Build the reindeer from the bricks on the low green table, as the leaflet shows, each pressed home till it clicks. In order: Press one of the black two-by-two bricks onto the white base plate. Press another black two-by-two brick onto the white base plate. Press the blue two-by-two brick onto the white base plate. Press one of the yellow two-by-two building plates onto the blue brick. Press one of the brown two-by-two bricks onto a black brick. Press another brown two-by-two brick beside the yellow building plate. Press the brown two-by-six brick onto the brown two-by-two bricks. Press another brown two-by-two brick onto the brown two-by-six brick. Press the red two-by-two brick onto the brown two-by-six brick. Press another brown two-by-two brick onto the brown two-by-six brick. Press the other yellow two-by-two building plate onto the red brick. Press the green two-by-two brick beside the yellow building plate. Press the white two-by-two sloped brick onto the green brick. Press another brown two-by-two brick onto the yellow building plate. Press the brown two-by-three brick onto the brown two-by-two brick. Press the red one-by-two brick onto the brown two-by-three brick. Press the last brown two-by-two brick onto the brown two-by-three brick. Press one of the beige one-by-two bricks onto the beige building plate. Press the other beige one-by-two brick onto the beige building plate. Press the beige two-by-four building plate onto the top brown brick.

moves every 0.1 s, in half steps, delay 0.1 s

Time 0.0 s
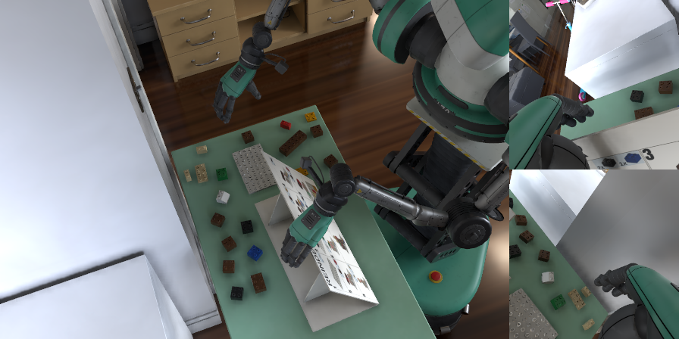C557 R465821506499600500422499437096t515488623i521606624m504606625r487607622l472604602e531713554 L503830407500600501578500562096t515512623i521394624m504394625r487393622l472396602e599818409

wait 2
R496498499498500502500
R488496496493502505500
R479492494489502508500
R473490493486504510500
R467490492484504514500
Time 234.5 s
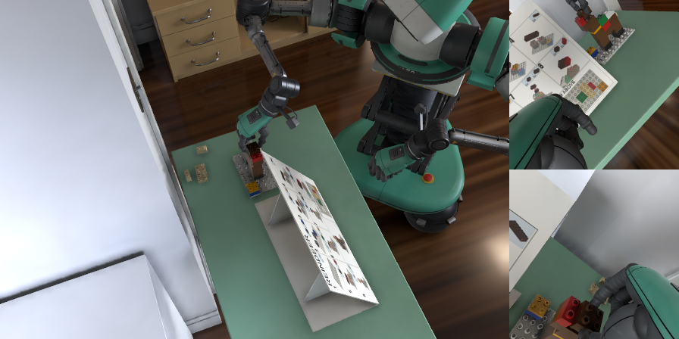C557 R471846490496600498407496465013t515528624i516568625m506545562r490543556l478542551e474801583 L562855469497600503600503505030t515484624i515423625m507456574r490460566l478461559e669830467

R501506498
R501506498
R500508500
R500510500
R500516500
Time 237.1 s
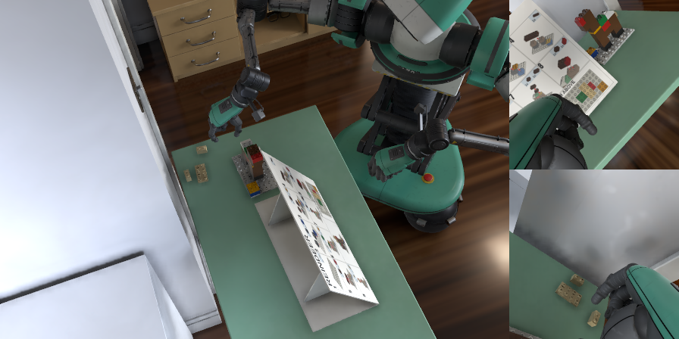C557 R449848501498600499403498475029t515516625i515577625m506543574r490540565l478539559e474805593 L562855469497600503600503505030t515484624i515423625m507456574r490460566l478461559e669830467

R419568545501512498500
R419566545500512500500
R430564539500510500500
R443560533500508500500
R463552522500506500500
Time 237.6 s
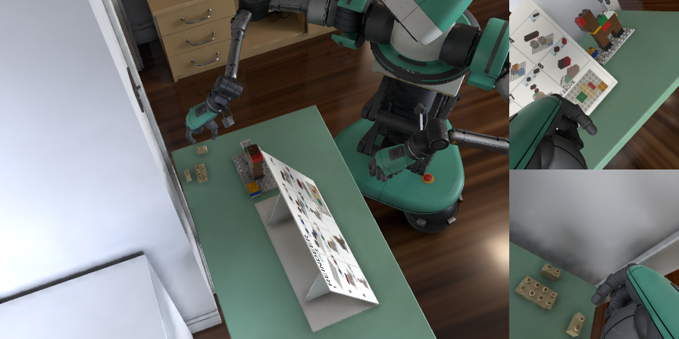C557 R430865512500600500401500484029t515516625i515577625m506543574r490540566l478539560e475811600 L562855469497600503600503505030t515484624i515423625m507456574r490460566l478461559e669831467

R479540511
R492522505
R499508502
hold
hold
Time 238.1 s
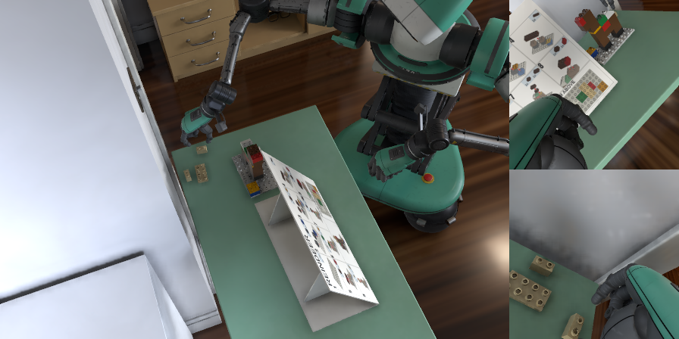C557 R426872514500600500401500486029t515516625i515577625m506543574r490540566l478539560e475813600 L562855469497600503600503505030t515484624i515423625m507456574r490460566l478461559e669831467

R505524499500502500500t500503500i500497500
R509546501t500505500i500495500
R508546502t500505500i500495500
R504528500t500505500i500495500
Rt500505500i500495500
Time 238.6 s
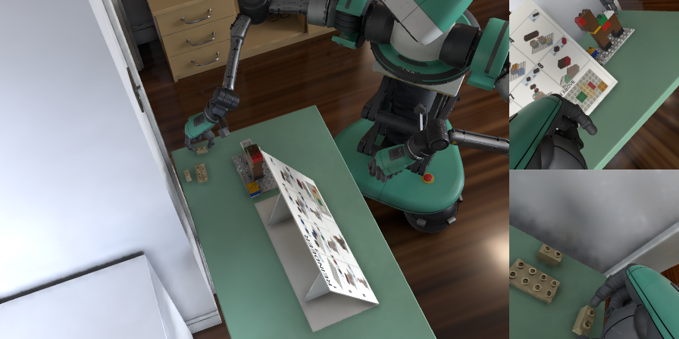C557 R427879514500600500401500486022t515521625i515572625m506543574r490540566l478539560e474814599 L562856469497600503600503505030t515484624i515423625m507456574r490460566l478461559e669831467

Rt500505500i500495500
Rt500505500i500495500
R500500500t500501500i500499500
Rt501516495i502484495m500500499r500500499l501500499
Rt503531488i505470488m500500497r500500497l501500497
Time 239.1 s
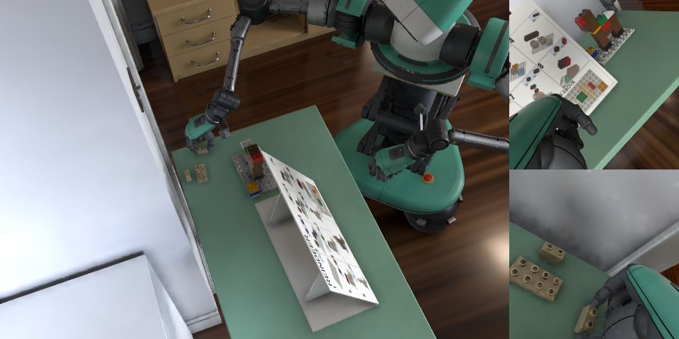C557 R427880514500600500401500486016t515525625i515568626m506543574r490540566l478539559e474814599 L562855469497600503600503505030t515484624i515423625m507456574r490460566l478461559e669831467

Rt505540482i507462481
Ri504462481m500500497r500500497l501500497
Rm500500497r500500497
Rt509538483m500500497l500500498
R500496500m500500497r500500497l500500498
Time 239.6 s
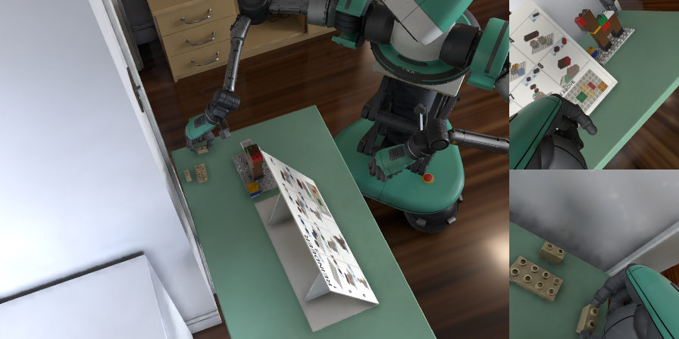C557 R427881514500600500401500486013t513528624i516567625m507543569r490540561l479539555e474814599 L562855469497600503600503505030t515484624i515423625m507456574r490460566l478461559e669831467

R500480500
R499464495500498500500m500500497r500501497l500501498
R498452473500494500500e498482485
R495450450500490500500e495476462
R494458433500488500500t504538482m500501498r499501499l500501499
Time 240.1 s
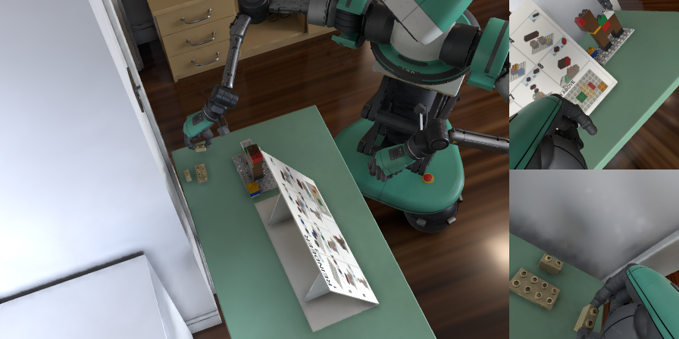C557 R427873511500600500401500484013t517527624i515567625m507543565r490541558l479540553e474813598 L562855469497600503600503505030t515484624i515423625m507456574r490460566l478461559e669831467

R494476433500488500500
R497498451500492500500
R498516476500494500500t503538482m500501499r500501499l500501499
R500516493
hold
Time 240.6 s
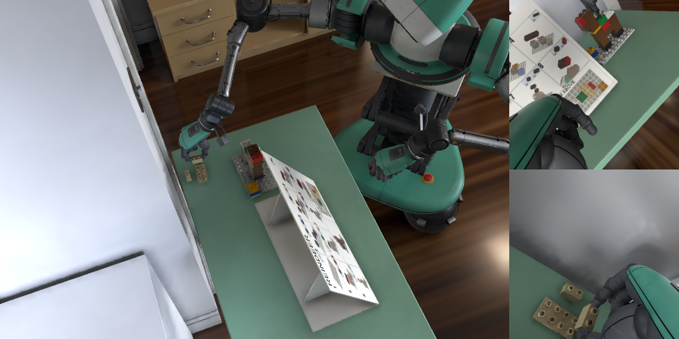C557 R426871499500600500403500476014t516528624i515567625m507545563r490542557l478542551e473809587 L562855469497600503600503505030t515484624i515423625m507456574r490460566l478461559e669831466

R500500500
hold
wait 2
R503514502501498503500
R505526503
R505530503501498503500
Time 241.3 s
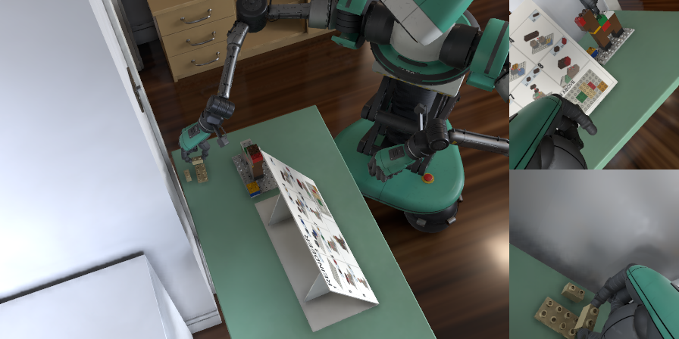C557 R426872499500600500403499476014t516528624i515567625m507545562r490542556l478542551e473810587 L562855469497600503600503505030t515484624i515423625m507456574r490460566l478461559e669831466

R502522501
R500516500
R500512500
R500510500
R500510500
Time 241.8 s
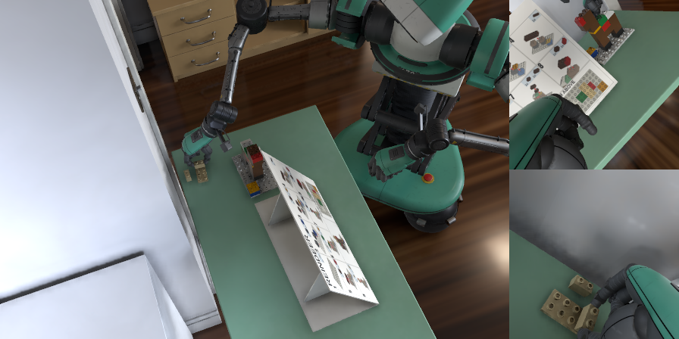C557 R426878499498600500403498475014t516528624i515567625m507545562r490542556l478542551e473812586 L562855469497600503600503505030t515484624i515423625m507456574r490460566l478461559e669831466

R501512503
R499512502t503538483r500501499
R499510502
hold
hold
